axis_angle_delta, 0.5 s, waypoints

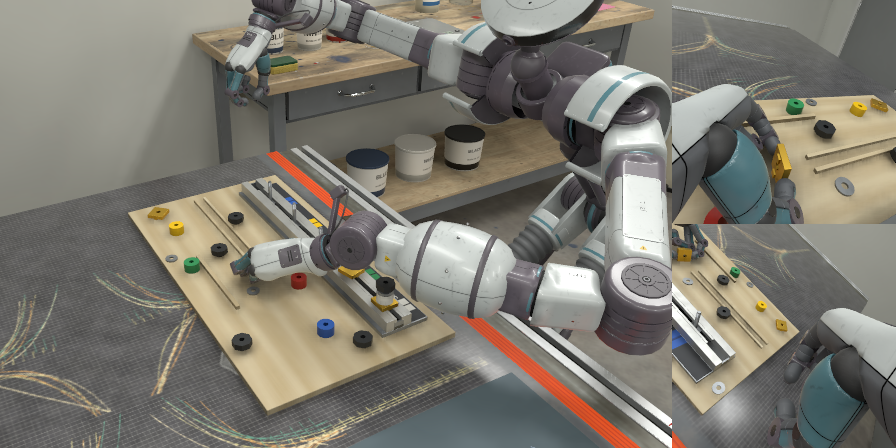R 635 -409 180, 1 -1 -100, 94 33 0, 10, tips 24 37 133, 26 79 135, 9 55 92. L 811 1 18, -9 -70 -71, -99 16 -3, 18, tips 25 -32 133, 26 -84 136, 9 -56 79. Base. Camera 1296 1041 806, -45 -73 -52, -85 52 1

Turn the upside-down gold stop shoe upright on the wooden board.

right position: 0.0 0.0 0.0; gripper: 0.9; thumb: 0.0 -0.1 0.0; index: 0.0 0.0 0.0; middle: 0.0 0.0 0.0
left position: 0.0 0.0 0.0; gripper: 3.3; thumb: -0.1 1.0 0.3; index: -0.2 -1.1 0.3; middle: 0.0 0.0 0.8
